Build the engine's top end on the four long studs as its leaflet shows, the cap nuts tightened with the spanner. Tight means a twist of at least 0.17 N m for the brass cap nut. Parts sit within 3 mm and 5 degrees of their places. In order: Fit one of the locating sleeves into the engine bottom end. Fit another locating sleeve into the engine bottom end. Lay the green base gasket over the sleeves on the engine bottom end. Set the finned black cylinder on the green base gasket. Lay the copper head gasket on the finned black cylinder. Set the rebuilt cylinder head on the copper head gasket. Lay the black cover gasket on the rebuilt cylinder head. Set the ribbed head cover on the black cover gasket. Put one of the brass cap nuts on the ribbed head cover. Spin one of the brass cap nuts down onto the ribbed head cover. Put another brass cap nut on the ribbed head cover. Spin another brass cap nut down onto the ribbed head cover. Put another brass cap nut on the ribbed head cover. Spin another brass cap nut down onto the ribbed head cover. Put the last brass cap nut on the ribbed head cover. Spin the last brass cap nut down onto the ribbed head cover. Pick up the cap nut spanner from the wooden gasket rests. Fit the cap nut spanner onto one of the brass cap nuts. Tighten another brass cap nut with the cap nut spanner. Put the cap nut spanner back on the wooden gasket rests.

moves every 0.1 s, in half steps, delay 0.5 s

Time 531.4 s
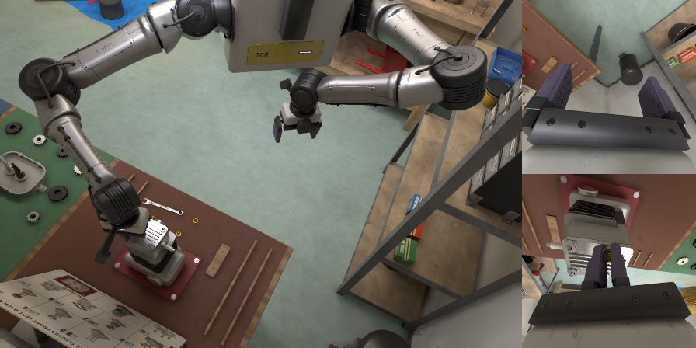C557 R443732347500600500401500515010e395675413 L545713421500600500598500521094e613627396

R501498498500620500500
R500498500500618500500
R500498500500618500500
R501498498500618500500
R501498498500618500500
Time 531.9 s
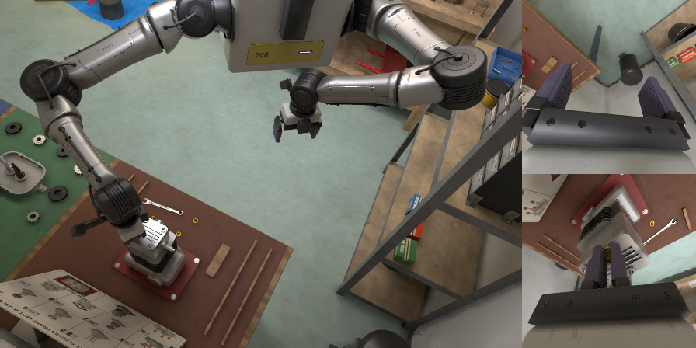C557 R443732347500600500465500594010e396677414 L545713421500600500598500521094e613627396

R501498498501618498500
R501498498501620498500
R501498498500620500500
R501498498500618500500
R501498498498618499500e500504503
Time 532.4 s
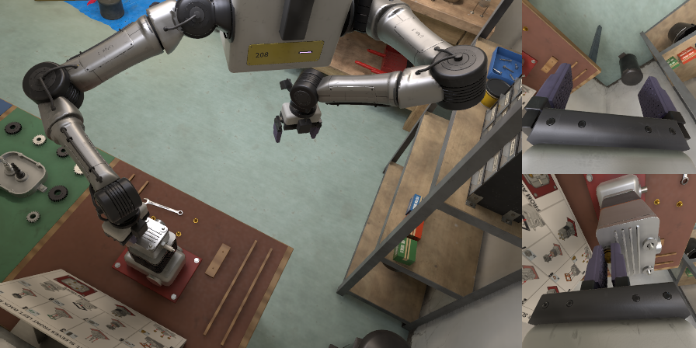C557 R443732347499600500567501574010e396679414 L545713421500600500598500521094e613627396

R501498498498620499500
R501498498500618500500
R501498498500618500500
R500498500500620500500
R500498500500620500500
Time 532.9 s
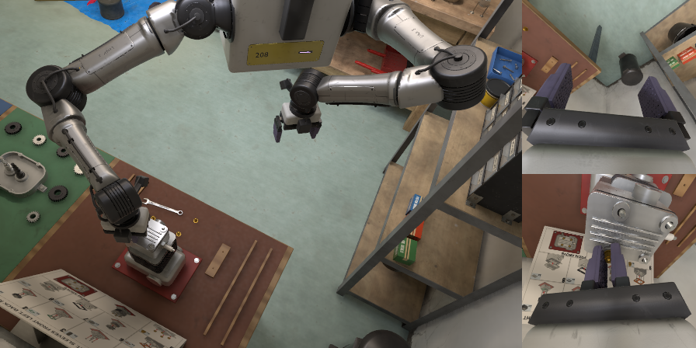C557 R443732347500600500597500475010e397681415 L545713421500600500598500521094e613627396

R501498498500618500500e502506501
R501498498500618500500
R501498498498610499507
R500498500498570499500
R500498500500526500500
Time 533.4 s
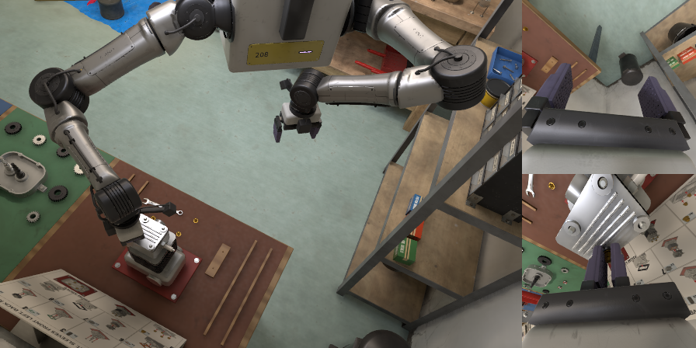C557 R443732347500600500522500402010e398684415 L545713421500600500598500521094e613627396

hold
R500500500500492500500
R500502500500452500500
R500500500500408500500
R500500500500386500500
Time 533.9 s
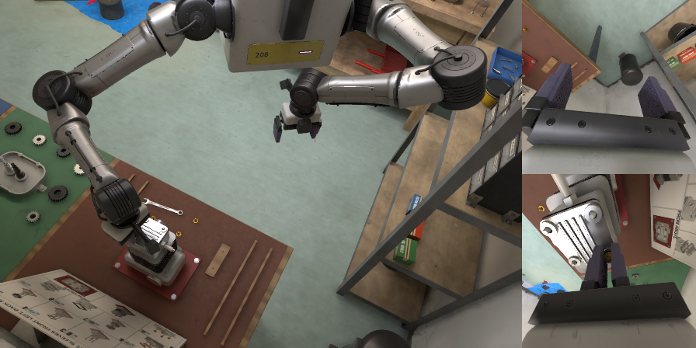C557 R443732347500600500441500419014e398686416 L545713421500600500598500521094e613627396

R500500500500382500500
R500500500500382500500
R500500500500380500500
R500500500500380500500
R500500500500382500500
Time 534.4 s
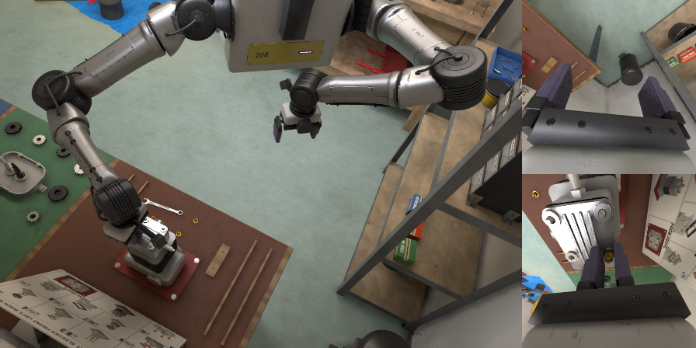C557 R443731347500600500481500402017e398684415 L545713421500600500598500521094e613627396

R499500502500382500500
R500500500500382500500
R500500500500380500500
R500500500500380500500
R500500500500382500500
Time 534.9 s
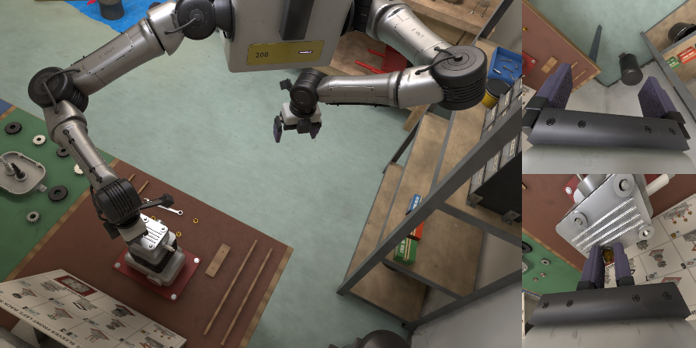C557 R443731347500600500578500438017e397682415 L545713421500600500598500521094e613627396

R500500500500382500500
R500500500500382500500e497486498
R500500500500382500500
R498498499499382502500
R500500500500382500500
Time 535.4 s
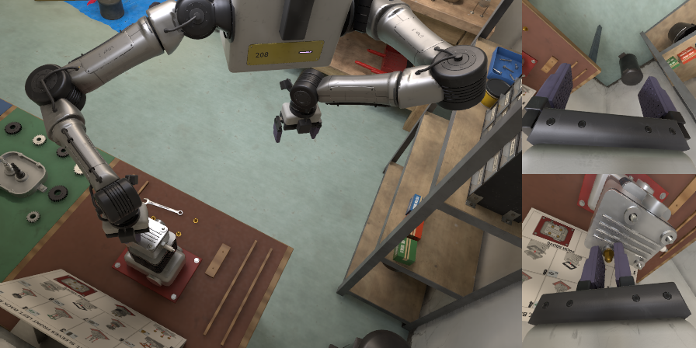C557 R443732347500600500591500541017e396680414 L545713421500600500598500521094e613627396

R500500500500382500500
R500500500500380500500
R500500500500380500500
R500500500500382500500
R500500500498382499500
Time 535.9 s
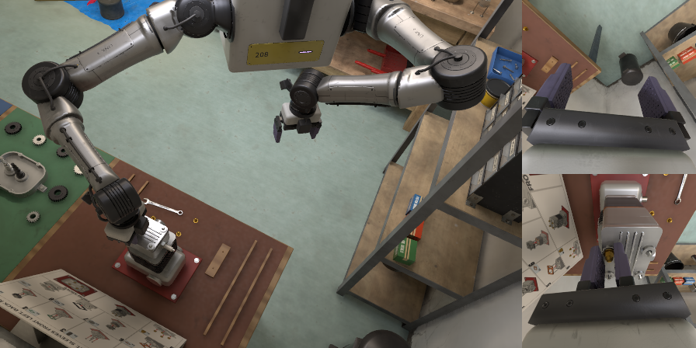C557 R443731347500600500506500600017e396677414 L545713421500600500598500521094e613627396

R500500500498390499492
R500500500500430500500
hold
R500500500500496500500
hold
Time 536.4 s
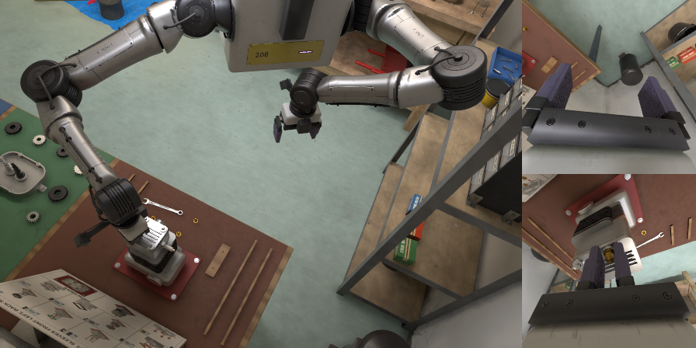C557 R443732347500600500414500551017e396676413 L545713421500600500598500521094e613627396

hold
hold
hold
R500500500500548500500
R500500500500598500500
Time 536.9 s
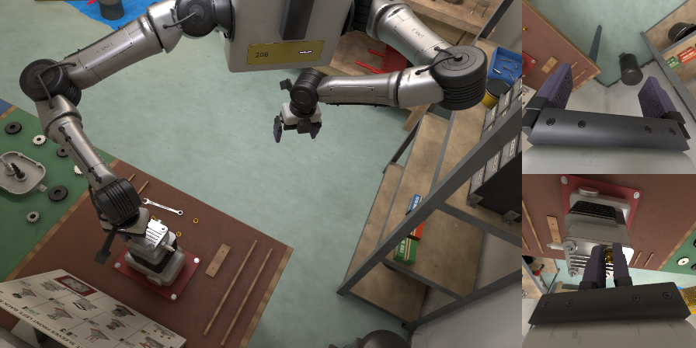C557 R443732347500600500401500511010e395675413 L545713421500600500598500521094e613627396

R502500501500618500500
R502500501500618500500e501500498
R502500501501618498500
R502500501501618498500
R503500500500618500500
R503500500500620500500
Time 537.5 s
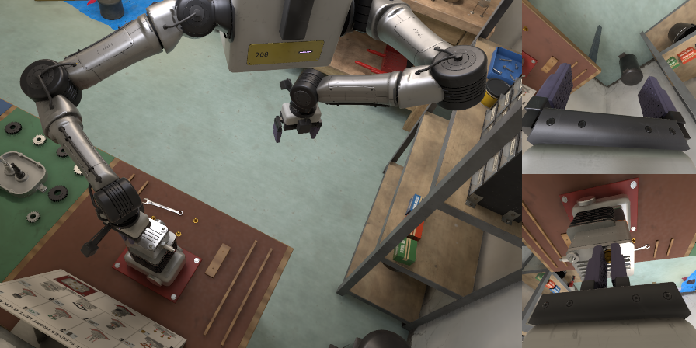C557 R443732347500600500422500563009e396676414 L545713420500600500598500521094e613627396

R501500498500620500500
R501500498500618500500
R501500498500618500500
R501500498498618499500
R501500498498618499500
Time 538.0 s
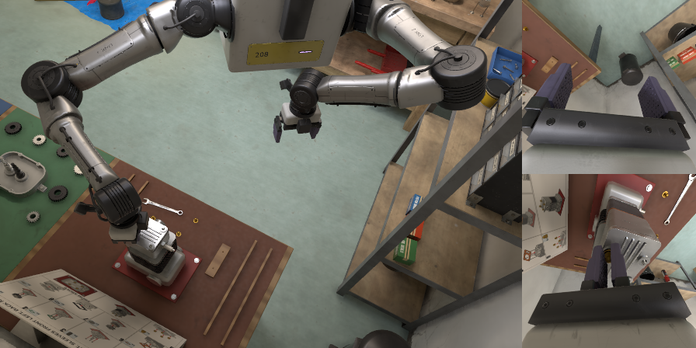C557 R443732347500600500520500598010e396677414 L545713421500600500598500521094e612627396

R501500498500618500500
R501500498500620500500e501504498
R501500498500620500500
R501500498498618499500
R501500498498618499500
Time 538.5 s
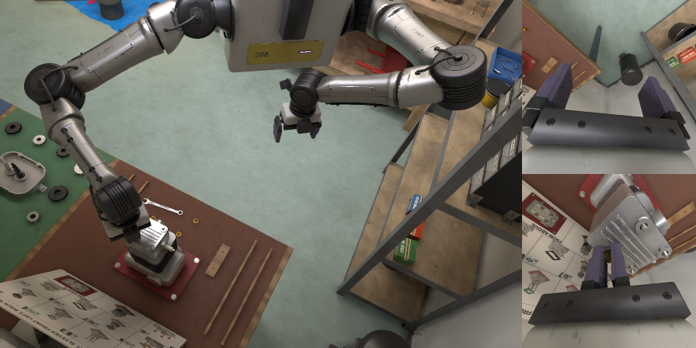C557 R443732348500600500596500528010e396680414 L545713421500600500598500521094e613627396

R501500498500618500500
R501500498500618500500
R500500500500620500500
R500500500498620499500
R500500500500618500500
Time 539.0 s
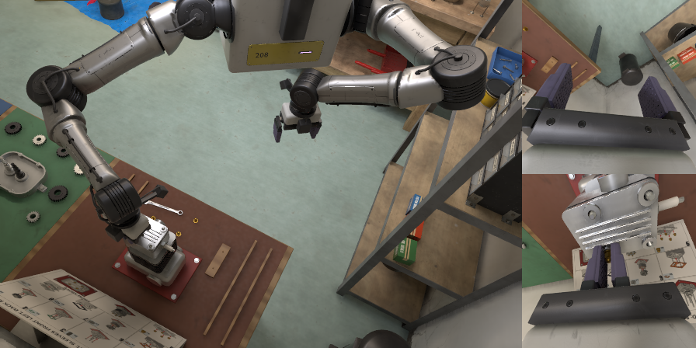C557 R443732348500600500569500428010e397682415 L545713421500600500598500521094e613627396

R500500500500610500507
R500500500500570500500e502502501
R500500500500526500500
hold
hold
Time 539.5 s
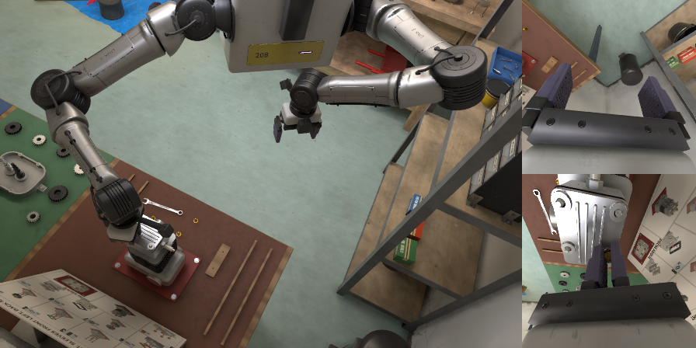C557 R443732347500600500468500405010e398686415 L545713421500600500598500521094e613627396

hold
R500500500500492500500
R500500500500454500500
R500500500500412500500
R500500500500392500500
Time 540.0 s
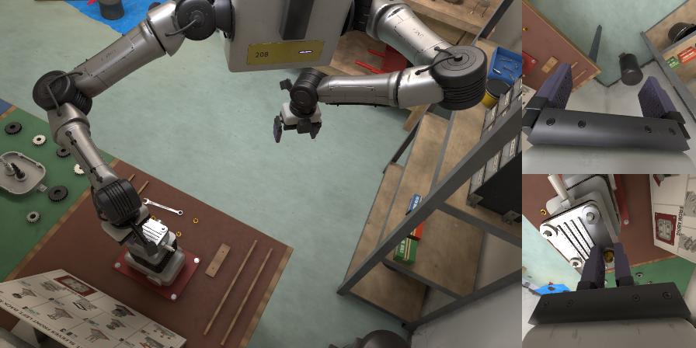C557 R443732347500600500440500420016e398686416 L545713421500600500598500521094e612627396

R500500500500386500500
R500500500500386500500
R500500500500386500500
R500500500500386500500
R500500500500386500500
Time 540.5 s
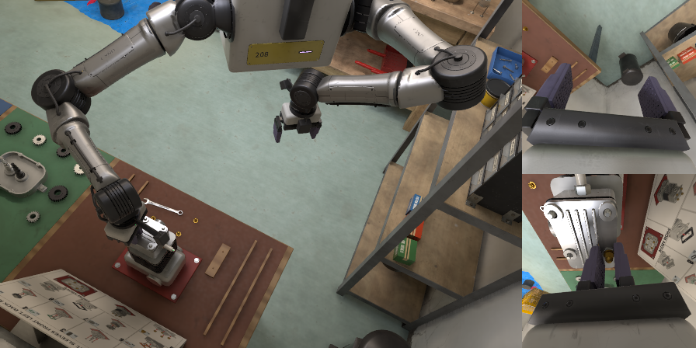C557 R443732347500600500489500401016e398684415 L545713421500600500598500521094e612627396

R500500500500386500500
R500500500500386500500
R500500500500386500500
R500500500500386500500
R500500500500386500500
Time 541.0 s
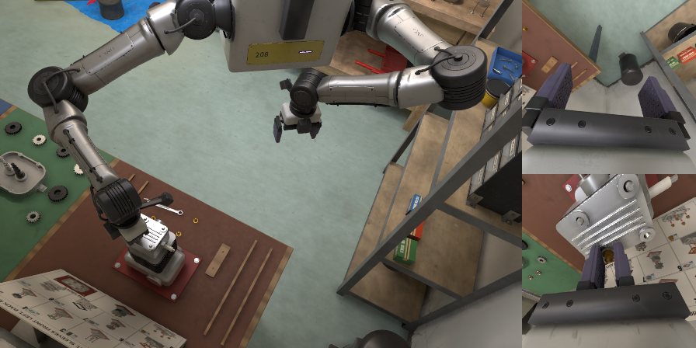C557 R443732347500600500581500441016e397682415 L545713421500600500598500521094e613627396

R500500500500388500500
R498500499500388500500
R500500500500386500500
R500500500499386502500
R500498500499386502500
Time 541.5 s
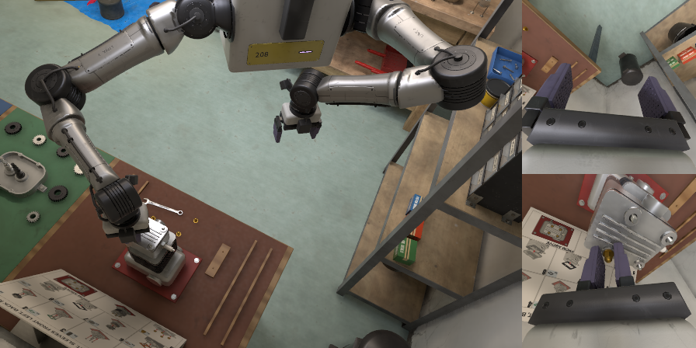C557 R443732347500600500591500541016e396680414 L545713421500600500598500521094e613627396

R500500500500386500500
R500500500500394500492e498488496
R500500500500432500500
R500498500500474500500
R500500500
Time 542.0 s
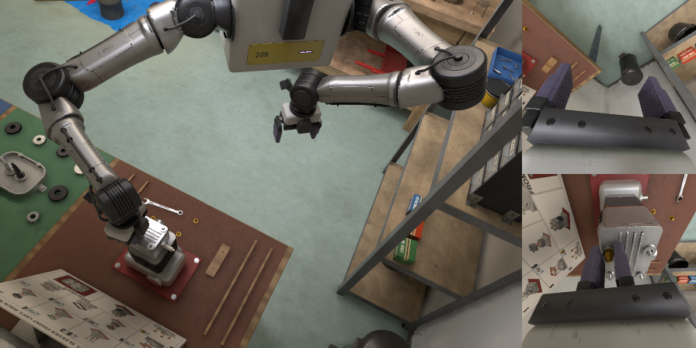C557 R443732347500600500511500599016e396678414 L545713421500600500598500521094e613627396

hold
hold
hold
hold
R500500500500548500500
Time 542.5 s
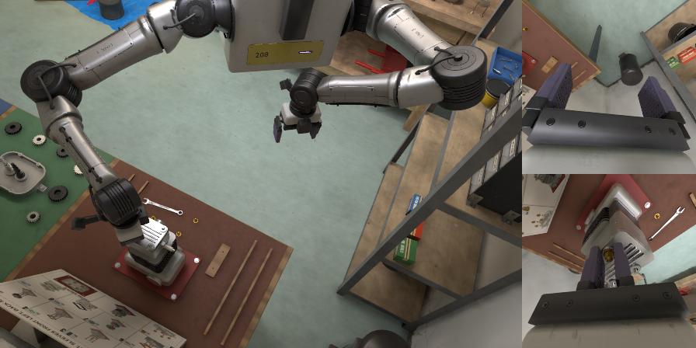C557 R443732347500600500460500592010e396676413 L545713421500600500598500521094e613627396

R500500500500596500500
R500500500500616500500
R500500500500618500500
R500500500500618500500
R500500500500618500500
R500500500500620500500
R500500500500618500500
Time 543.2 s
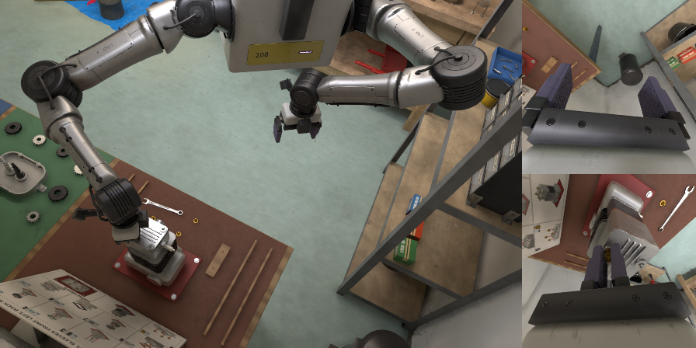C557 R443732347500600500504500600010e396677414 L545713421500600500598500521094e613627396

R500500500501618498500
R500500500501618498500e500502500
R500500500500618500500
R500500500500618500500
R500500500500618500500
